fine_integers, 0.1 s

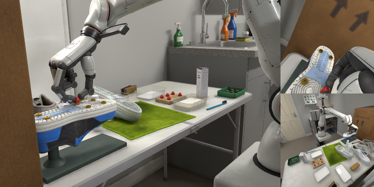R 555 327 857, -2 2 -100, 6 100 2, 2, tips 25 49 155, 26 82 157, 9 63 94, -14 58 84, -31 58 76. Base. Camera -112 767 1072, 66 -71 -24, -74 -67 -3
55537,32694,85738,-1007,-31236,-381,189,2467,4913,15453,2553,8202,15678,925,6263,9416,-1383,5820,8435,-3055,5762,7608,0,0,0

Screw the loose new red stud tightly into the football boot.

55587,32536,85740,-6026,-30901,-442,37,2520,5752,15157,2705,7341,15273,924,6335,9174,-1435,5902,8176,-3055,5854,7438,7,-20,-1
